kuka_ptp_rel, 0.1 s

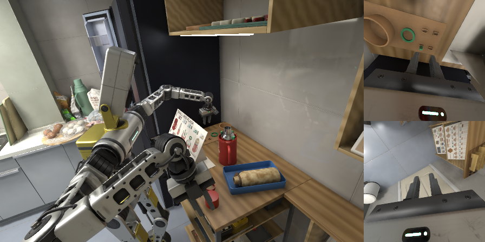R joints 130 70 -105 113 95 -94 111, 425 -331 1182, 34 -6 -94, 89 35 30, 25. L joints 109 71 -124 75 -90 82 -58, 419 553 976, -10 18 -98, -87 -49 0, 28. Torso joints 466. Base. Camera 455 -671 1630, -16 88 -46, 99 12 -12

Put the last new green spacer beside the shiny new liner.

L: PTP_REL {A1 -2.82, A2 -0.12, A3 -0.18, A4 -2.36, A5 0.72, A6 -2.88, A7 -1.83}
